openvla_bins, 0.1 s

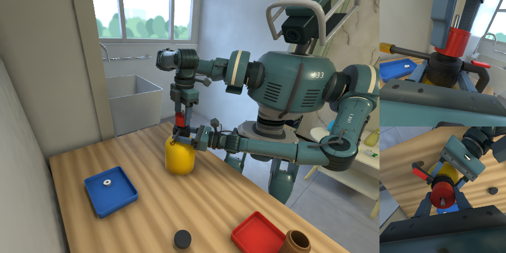R -27 -29 659, -7 87 49, 58 44 -68, 51. L -43 25 693, -97 -19 17, 24 -46 85, 67. Base. Camera 534, 7 -87 -50

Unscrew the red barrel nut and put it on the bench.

128 128 128 132 94 107 95 128 128 128 128 128 128 133 128 128 128
